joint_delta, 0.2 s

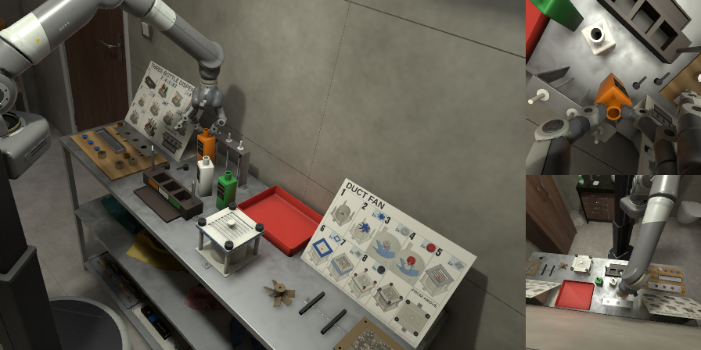R joints 31 54 -17 77 2 60 -156, 550 -443 211, 0 0 -100, 5 100 0, 17, tips 0 -21 175, 30 105 172, 0 19 177, -30 104 172. Torso joints 938. Base. Camera -779 -708 978, 82 2 -57, 11 -99 13

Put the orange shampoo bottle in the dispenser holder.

R500501500499499502500485t500519492i500503498m500471486r500495503 B500500500
